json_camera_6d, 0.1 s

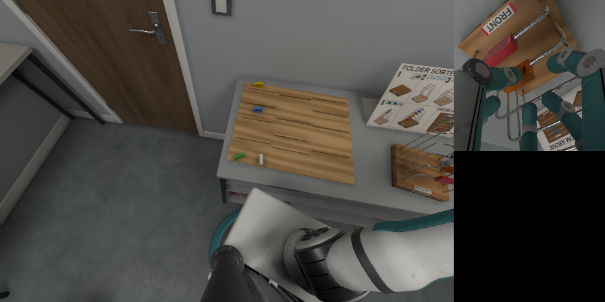R 793 46 626, 10 24 97, 33 -92 19, 32, tips 0 -27 146, 41 -13 147, 13 18 147, -13 18 147, -41 -13 146. Base. Camera 765, 0 -43 -90
{"arm": {"position": [0.793, 0.046, 0.626], "rotation": [-0.937, -0.305, 0.171, 0.335, -0.923, 0.191], "gripper": 0.032, "thumb": [0.000, -0.027, 0.146], "index": [0.041, -0.013, 0.147], "middle": [0.013, 0.018, 0.147], "ring": [-0.013, 0.018, 0.147], "little": [-0.041, -0.013, 0.146]}, "base": [0.000, 0.000, 0.000]}

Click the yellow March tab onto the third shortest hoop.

{"arm": {"position": [0.758, 0.017, 0.628], "rotation": [-0.943, -0.302, 0.138, 0.326, -0.919, 0.220], "gripper": 0.032, "thumb": [0.000, -0.028, 0.146], "index": [0.040, -0.013, 0.147], "middle": [0.013, 0.018, 0.147], "ring": [-0.013, 0.018, 0.147], "little": [-0.041, -0.013, 0.146]}, "base": [0.000, 0.000, 0.000]}
